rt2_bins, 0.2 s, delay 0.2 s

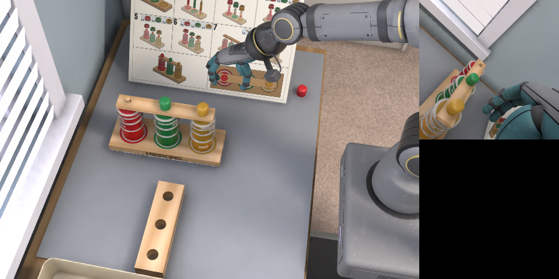R 448 -124 1002, 0 0 -100, 99 -17 0, 48, tips 13 9 104, 20 69 105, 5 69 105. Base. Camera 386 598 1848, 8 -56 -83, -99 -16 2

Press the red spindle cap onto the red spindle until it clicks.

0 99 102 128 129 128 85 103 128 128 128 128 128 128 128 128 128 128 128 128
